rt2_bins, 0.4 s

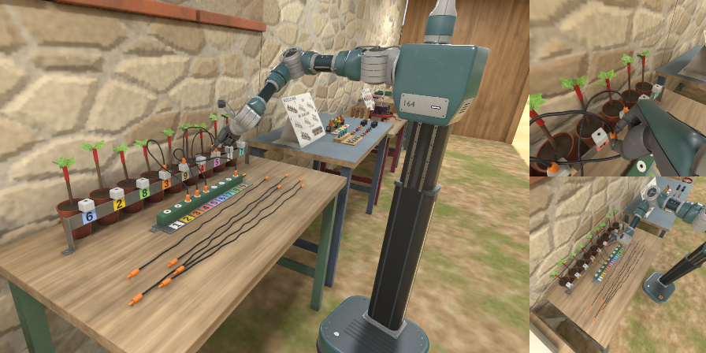R 357 -657 184, 44 -44 -78, -70 -71 0, 1, tips 13 35 125, 16 57 126, 6 45 63, -10 43 56, -22 42 51. Base. Camera 1121 339 558, -68 -63 -37, -69 72 6

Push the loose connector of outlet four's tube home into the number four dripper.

0 133 111 124 128 128 126 255 127 128 128 128 128 128 128 128 128 128 128 128 128 128 128 128 128 128
